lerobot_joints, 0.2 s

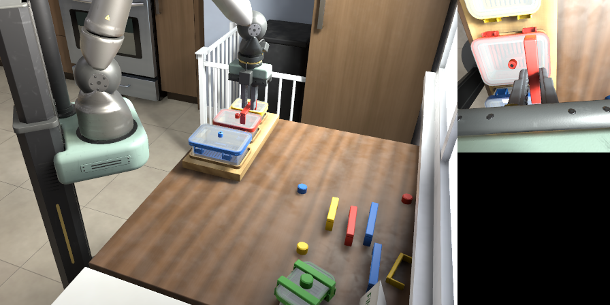R joints 6 16 -7 124 2 41 -61, 430 -88 131, -1 -1 -100, 72 -69 0, 15. Torso joints 496. Base. Camera -36 -1087 686, 31 78 -55, 93 -37 1
{"j1.pos": 5.8, "j2.pos": 15.6, "j3.pos": -7.5, "j4.pos": 123.8, "j5.pos": 2.3, "j6.pos": 41.2, "j7.pos": -60.7, "grip.pos": 13, "t1.pos": 495.7, "forward.pos": 0.0, "left.pos": 0.0, "turn_left.pos": 0.0}

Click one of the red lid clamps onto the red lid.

{"j1.pos": 5.4, "j2.pos": 16.0, "j3.pos": -7.2, "j4.pos": 124.0, "j5.pos": 2.6, "j6.pos": 40.6, "j7.pos": -60.3, "grip.pos": 0, "t1.pos": 495.7, "forward.pos": -0.2, "left.pos": -0.1, "turn_left.pos": 0.0}
